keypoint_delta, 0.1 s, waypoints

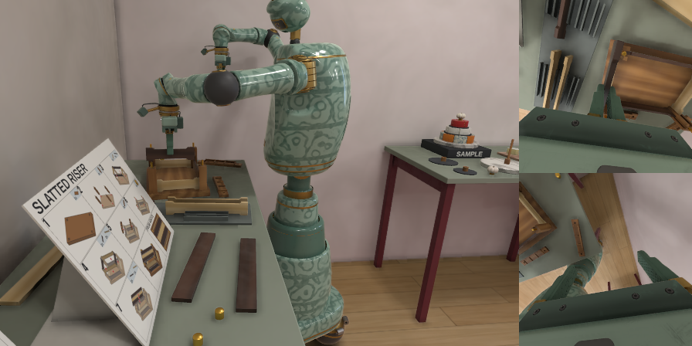R -179 114 1758, 0 100 1, 1 -1 100, 110. L -292 309 1173, -1 100 0, -26 0 97, 7. Base. Camera 485, 1 31 95, 100 -4 0

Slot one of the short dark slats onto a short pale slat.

R501499501500500497497502497 L507495518504499493501499507 B500500500
